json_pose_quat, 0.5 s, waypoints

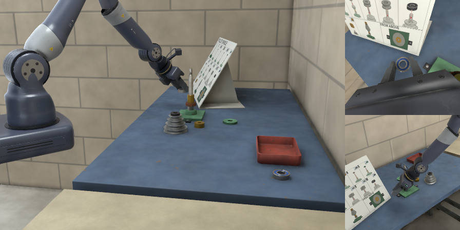R 673 50 86, 71 6 -70, 9 -100 1, 39. Base. Camera -176 -1168 382, 53 81 -27, 84 -55 -1
{"arm": {"position": [0.673, 0.050, 0.086], "rotation": [0.012, -0.922, -0.046, -0.384], "gripper": 0.039}, "base": [0.000, 0.000, 0.000]}

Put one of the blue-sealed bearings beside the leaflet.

{"arm": {"position": [0.678, 0.063, 0.019], "rotation": [0.015, -0.920, -0.051, -0.388], "gripper": 0.029}}
